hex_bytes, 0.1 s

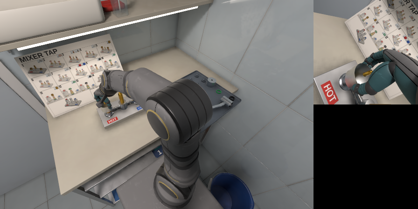R -238 496 420, 0 100 0, -81 0 59, 44, tips 13 10 104, 21 67 105, 6 68 105. Base. Head -34 50. Camera 591, 0 76 64, 100 0 0

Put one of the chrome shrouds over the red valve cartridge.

800800800800800800A27800800800800800800800800800800800800800800
